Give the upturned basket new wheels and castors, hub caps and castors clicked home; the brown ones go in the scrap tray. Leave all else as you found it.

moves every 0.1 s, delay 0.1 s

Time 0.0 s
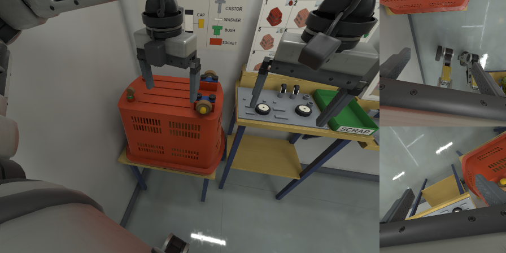C546 R548551309500600500411500545110e600506261 L489554331500600500590500455110e419512322 E527547

hold
B502500496
B506500486
B511500473
B517499460
L501500500 B522499448
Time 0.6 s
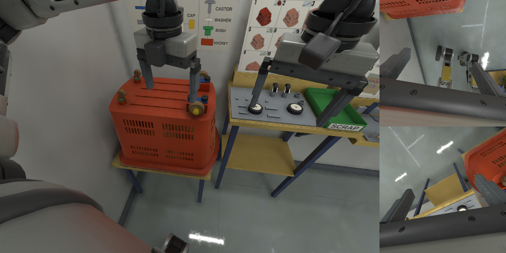C546 R548551309500600500411500545110e599506262 L489554331500600500590500455110e417512320 E527547

R502500500 L502500501 B525499439
B528498432
B530498428
B531498427
B530498428
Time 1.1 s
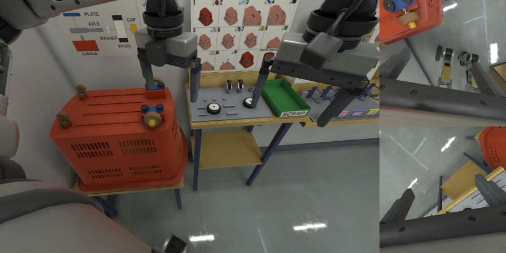C546 R548551309500600500411500545110e599506262 L490554331500600500590500455110e416512319 E527547

L500500499 B528498432
B525498438
B522499447
B517499458
R499500500 L499500500 B512500470
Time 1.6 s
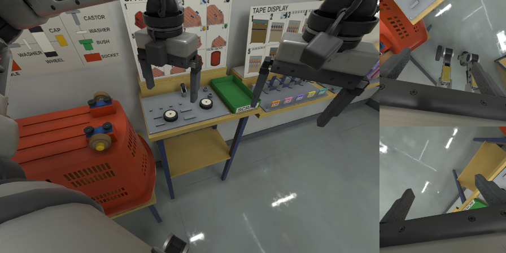C546 R548551309500600500411500545110e599506261 L490554331500600500590500455110e417512320 E527547

B507500484
R498500500 L498500500 B503500497
L498500500 B502500508
B504500518
L500500500 B507500528
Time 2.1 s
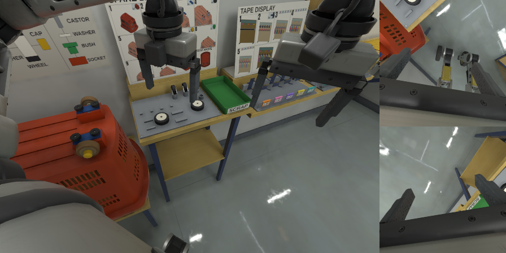C546 R547551309500600500411500545110e600506261 L489554331500600500590500455110e419512323 E527547

B509500537
L499500500 B511501545
B514501552
R499500501 B516501560
B517501566
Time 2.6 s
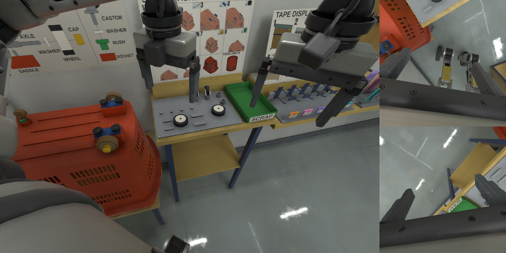C546 R548551309500600500411500545110e601506258 L489554331500600500590500455110e421512323 E527547

B518501571
L499500500 B519501575
B519501578
B520502579
B520502579
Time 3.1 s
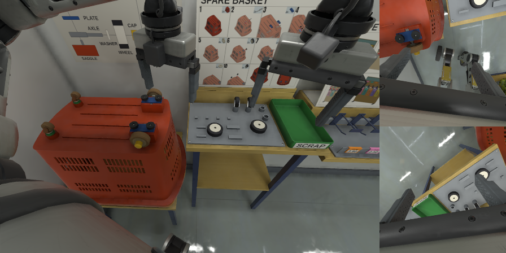C546 R547551309500600500411500545110e601506257 L489554331500600500590500456110e421512324 E527547

B520501578
B519501576
B518501573
B517501569
B516501563
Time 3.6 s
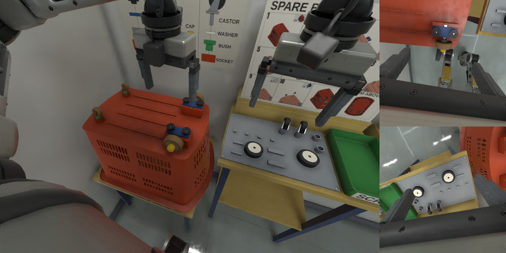C546 R547551309500600500411500545110e601506257 L489554331500600500590500455110e421512323 E527547

B514501556
B512501548
B510500540
B508500532
R501500499 L501500500 B506500523
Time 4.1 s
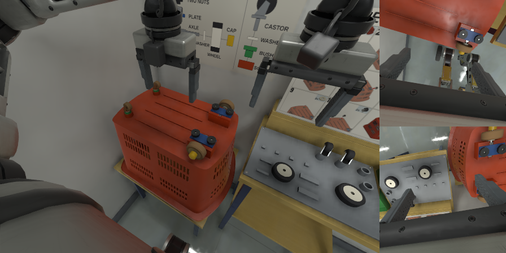C546 R547551309500600500411500545110e600506259 L489554331500600500590500455110e420512323 E527547

L501500500 B504500513
hold
hold
hold
L500500500
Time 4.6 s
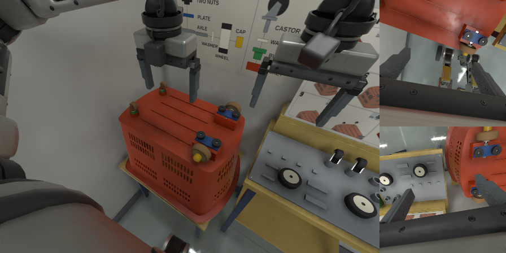C546 R547551309500600500411500545110e600506261 L489554331500600500590500455110e419512322 E527547

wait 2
E495501
E474504
E442510
E410515
E390518
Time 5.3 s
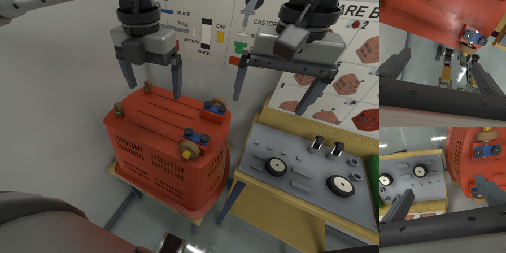C547 R536550315500600500405500531110e595505275 L475554328500600500595500469110e406512310 E519548

E389518
E407515
E440510
hold
hold
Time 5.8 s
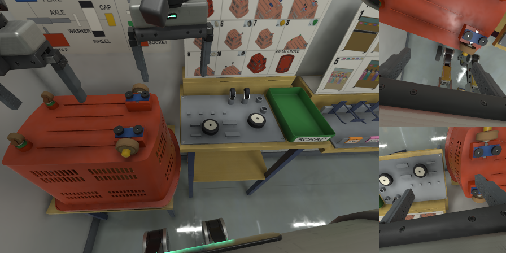C552 R491549323500600500402500482110e563504315 L432552305500600500598500518110e380510256 E490553

hold
hold
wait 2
R494506501500501502460 L502504508501500499460
R486514502501502505460 L505509518501501498460
R477524504502503509460 L508516530502502496460
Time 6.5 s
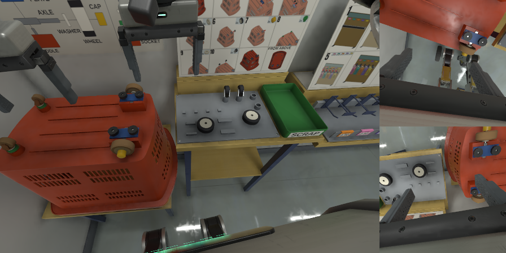C552 R488550323499600500402499481098e560505317 L431553305501600501598499520089e380511254 E489553

R470532504503503512460 L510520540503502495470
R465535504503504514460 L512522544504502495500
R464536505503504515482 L512523546504502495500
R465536505503504515500 L512523546504501494500
R465535505503504514500 L512522546504501494500e518508524
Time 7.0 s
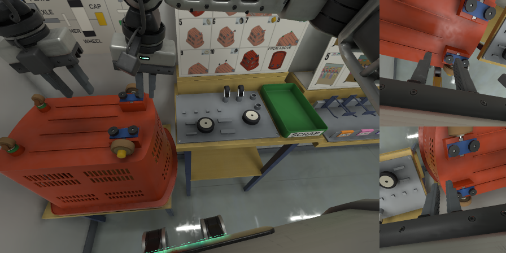C552 R472566325477597505403478487012e557516320 L436563326509599505598490516040e386515267 E489553

R467532505502504513500 L512522546505502494500e519510523
R471528504502504513500 L512522546505502495500
R479521503502503509500 L512522546505502495500
R487513502502502506500 L513522546505502494500
R493506501 L512521543504502494500
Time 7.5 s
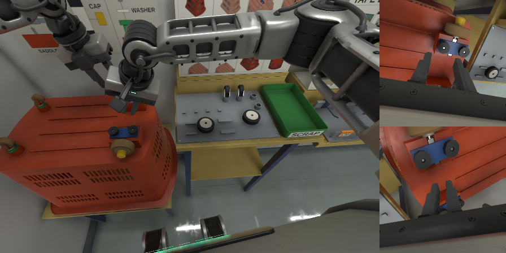C552 R455583327456589512410457492012e551529320 L443577354521597512597477511040e402524283 E489553

L510518539504501496500
L507513528503501497500
L505508518502501498500
L503504509
hold
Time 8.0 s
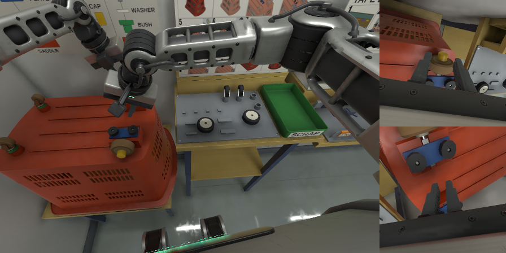C552 R454584327455588512411455492012e551530320 L447585369528595515595471508040e414530291 E489553

hold
hold
R501507500 L501505500
R501516499 L504512499
R500524498 L506517499
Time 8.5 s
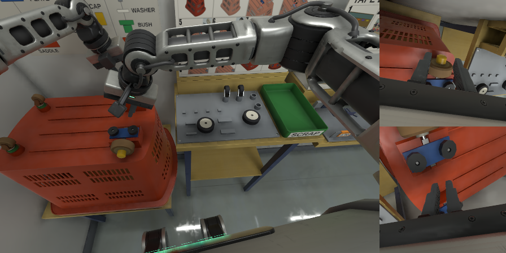C552 R455585327455588513411455492012e551530320 L447585370528595516595471508040e414530291 E489553

R500528498 L506518499501500499500
R500525498 L505515499
R500520498 L503512499
R501516498
R500511499 L501502500
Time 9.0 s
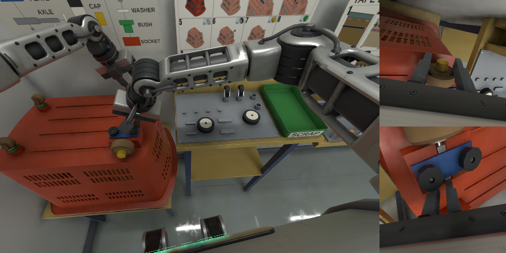C552 R455598326455588512411455492012e551537320 L450594369528594517595470508040e414534291 E489553

hold
R500506500
hold
hold
L499500500499500500460
hold
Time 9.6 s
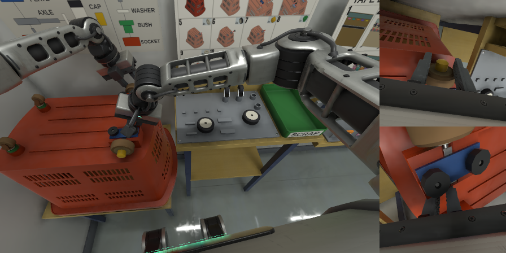C552 R455600326454588513411455492012e551538320 L450594369528594517595470508040e414535291 E489553

L500500501
hold
L500500502
L499500503
L499500505
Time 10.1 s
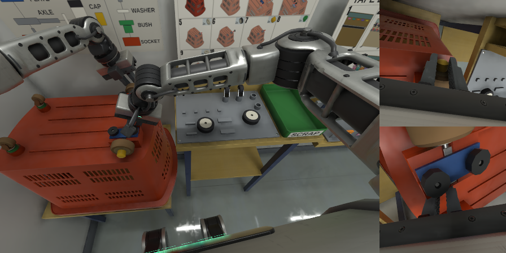C552 R455600326454588513411455492012e551538320 L450594369528595516595470508021e416535292 E489553

L499500509501499500500
L499501510
L499500510
R500500500 L499501509
R499491501 L499501507
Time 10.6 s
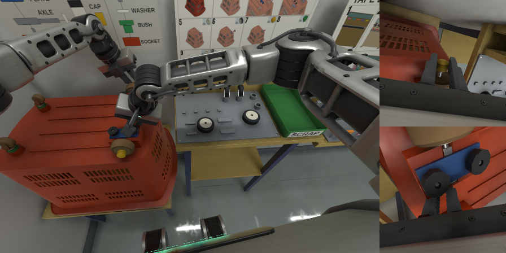C552 R455600326454588513411455492012e551538320 L450594373528594517595470508021e420535294 E489553

R499487501
R500491500 L500499501
R501497501
hold
hold
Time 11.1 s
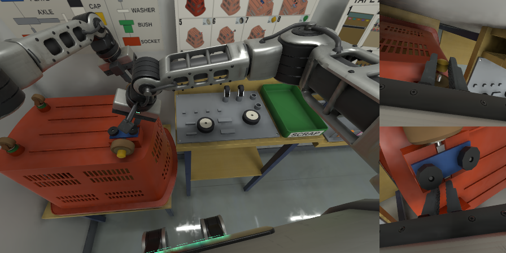C552 R455596326455588512411455492012e551536320 L450594375528595517595470508021e424535295 E489553

R500493503501500499540 L492500500500499499500
R500483508503501499540 L482499499500497498500
R499472516507503498540 L469499496501495496500
R499466525509504497520 L460498493501494495500
R498473536510504497500 L457500486501493494500
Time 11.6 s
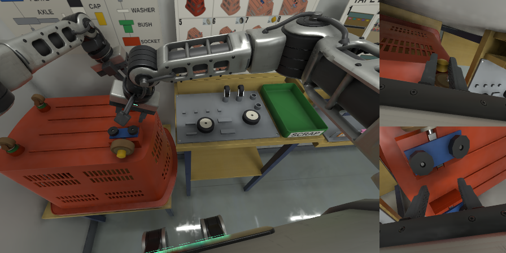C552 R455589330457588518410457492054e550531320 L442594374530594519594467512021e418535292 E489553

R498485545510504497500 L459502480501493494500
R499494550510504496500 L462503474501493494500
R499500550510504497500 L467505472501493494500
R497509546509504497500 L476508477500495495500
R495518538508503498500 L485512485500497497500
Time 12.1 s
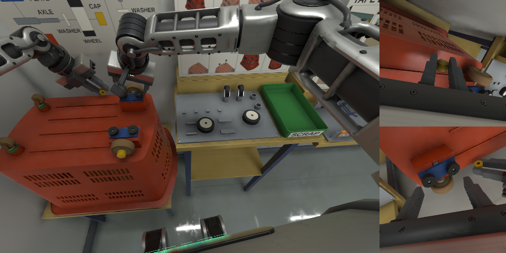C552 R454581357465585539407465492072e542527319 L419595361538589526586456525021e393538275 E489553

R494524522505502499500 L493513494
R493525507 L498511498
R493521500 L500506500
R495515500
R496508500
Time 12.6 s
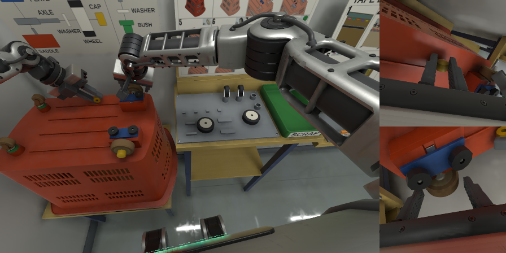C552 R450593365467583545406467492072e535533317 L416599359539588527585454526021e392540273 E489553

hold
hold
hold
R500501500500500500460
R500501500500500500460
R500501501500500500460
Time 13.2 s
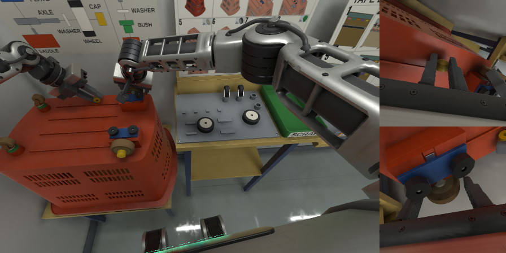C552 R450594365467583545406467492059e534534317 L416599359539588527585454526021e392540273 E489553

R500500501500500500490
R500500505500500500490
R499500512500500500490
R498500517
R497500521
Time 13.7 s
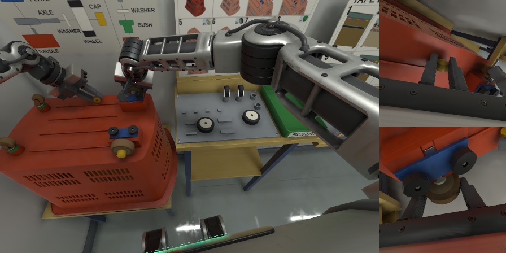C552 R450594367467583545406467492059e534534317 L416599359539588527585454526021e392540273 E489553

R503495520499502501500
R513486516496506503500
R525478511493509505500
R534475503491512507500
R540477495490514508500
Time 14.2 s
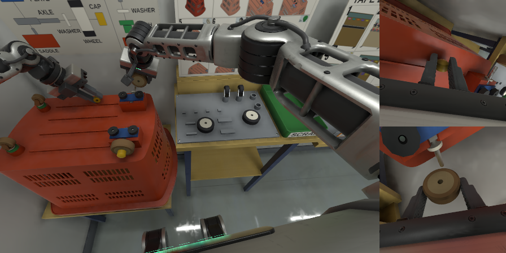C552 R455588376467584543407463501059e535533318 L416599359539588527585454526021e392540273 E489553

R543482488490514508500
R544487484489514508500
R545490482489514508500
R546492480489514508500e552493494
R546494479489514508500e552495489
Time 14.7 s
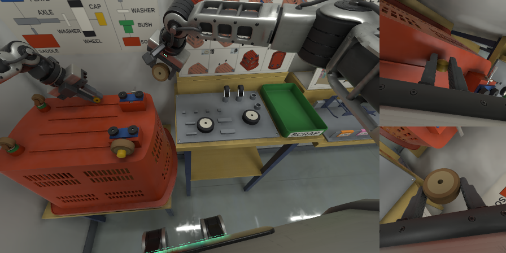C552 R481578369464586535420452536059e570527319 L416599359539588527585454526021e392540273 E489553

R546496480489514508500
R546498480489514508500
R546500482489514508500
R547502485489514508500
R547505489489514508500
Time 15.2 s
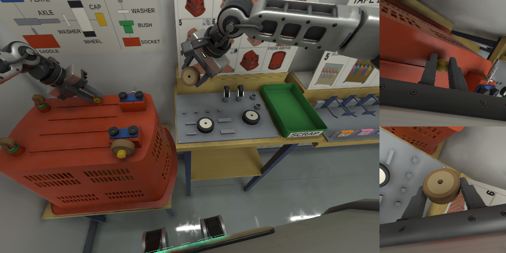C552 R504576359459586529439450562059e591528311 L416599359539588527585454526021e392540273 E489553

R548507493489514508500
R548509496489514508500
R548509499489514508500
R548510502489514507500
R548510503490514507500
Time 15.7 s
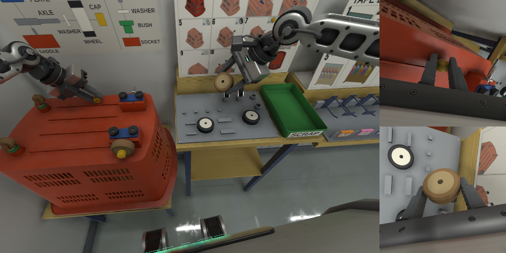C552 R531579356453585523466458584059e611531296 L416599359539588527585454526021e392540273 E489553

R548510504490514508500
R548511505490514508500
R546512508490514508500
R545513511490514508500
R544515514490514508500
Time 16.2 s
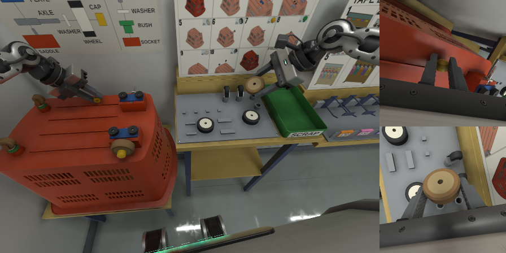C552 R557585358446582521496473596059e620532283 L416599359539588527585454526021e392540273 E489553

R543516517490514507500e498502503
R540516520490514507500
R538516521491513507500
R531515518492511506500
R521510513495508504500
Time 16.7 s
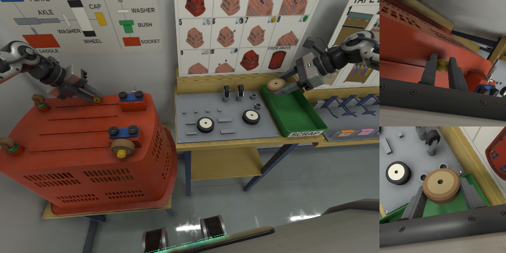C552 R580593368439577520524494597059e617534287 L416599359539588527585454526021e392540273 E489553

R511506507497505502500
R505502503
hold
hold
hold
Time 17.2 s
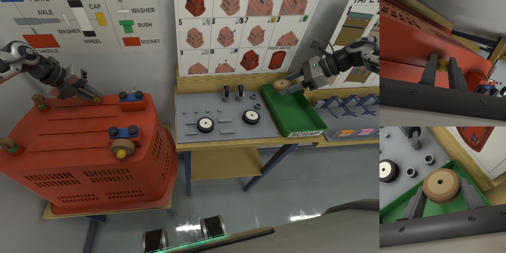C552 R587596371438575521532500595059e615537290 L416599359539588527585454526021e392540273 E489553

R500507500
R500515500
R500522500
R500524499
R500520499
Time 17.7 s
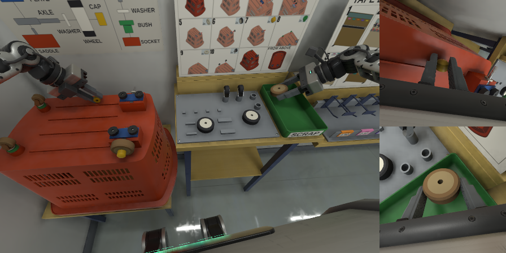C552 R587605371438575521532500595059e613540291 L416599359539588527585454526021e392540273 E489553

R500513500
R499506500
R500502500
hold
hold
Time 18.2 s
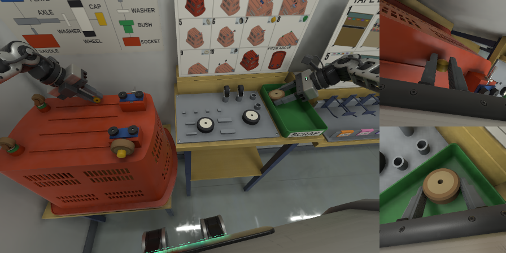C552 R587608371438576521532500595059e612542292 L416599359539588527585454526021e392540273 E489553

R499500501500500500515
hold
hold
hold
R500499500
R500491500
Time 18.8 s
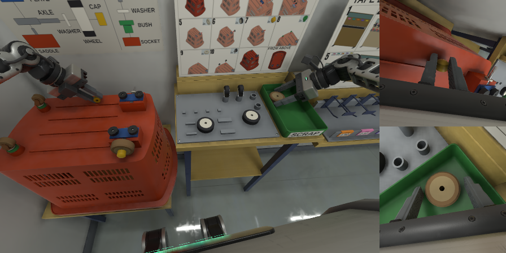C552 R587608371438575521532500595074e612542292 L416599359539588527585454526021e392540273 E489553

R499481500
R494472496500498500500
R487468490500495501500
R474480480500490502500
R462495471500486502500
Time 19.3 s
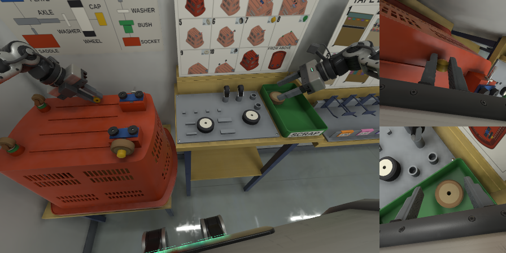C552 R583595368436575519528500596074e617536287 L416599359539588527585454526021e392540273 E489553

R457503466500485502500
R458504465500485503500e504498495
R459504467500485503500e502497497
R463503471500486503500
R473502478499490502500
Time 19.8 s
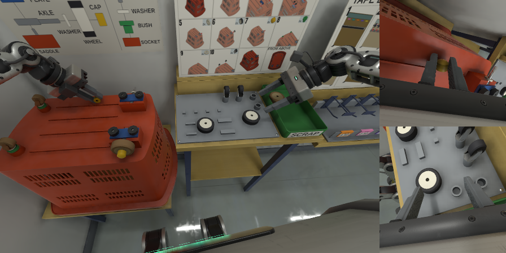C552 R560597349431572500500500600074e619535284 L416599359539588527585454526021e392540273 E489553

R483502487499494501500
R492501494500497501500
hold
R500500501500500500500
hold
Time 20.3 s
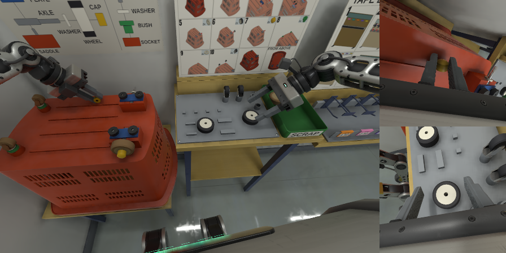C552 R554597344429571494491500600074e619536284 L416599359539588527585454526021e392540273 E489553

R500501501
R501507501
R501514501
R500519500
R500520500
R500517500
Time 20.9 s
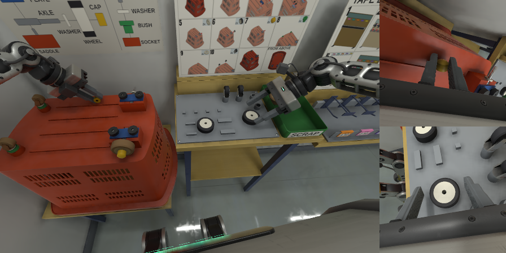C552 R554602344429571494491500600074e618538285 L416599359539588527585454526021e392540273 E489553

R500513501
R500507501
R499502500
hold
hold
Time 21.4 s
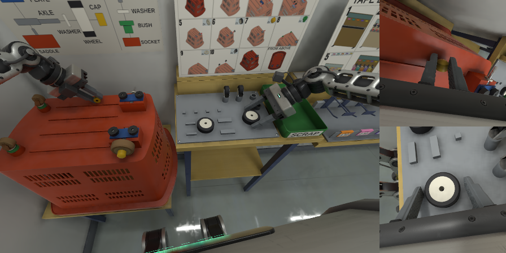C552 R554608344429571494492500600074e617540286 L416599359539588527585454526021e392540273 E489553

R500500501500500500460
R500500501500500500460
R500500500500500500460
R499500500500500500490
R499499500500500500490
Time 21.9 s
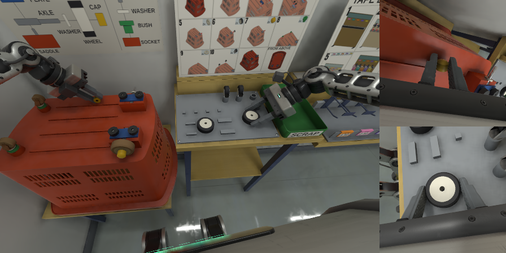C552 R554608344429571494492500600058e617540286 L416599359539588527585454526021e392540273 E489553

R499490501500500500490
R498480502500499499500
R488474504504496496500
R477473506508493493500
R469480508510491492500
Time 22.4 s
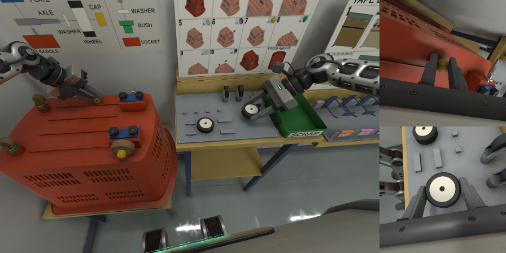C552 R551599345433574495487496599058e618537286 L416599359539588527585454526021e392540273 E489553

R466489509511490491500
R466493509512489490500e485495521
R466494509513489490500e483493522
R467493509513489490500
R467493509512489490500
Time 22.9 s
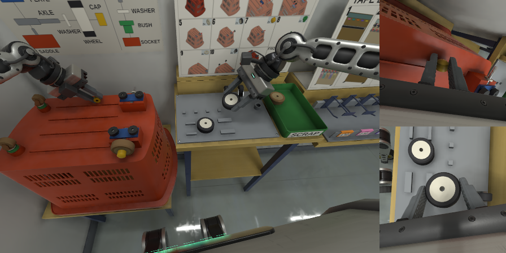C552 R532593349448585501466478591058e610535296 L416599359539588527585454526021e392540273 E489553

R468493510512489491500
R468494510512489491500
R467493509512490490500
R467492510512490490500
R467492510512489490500
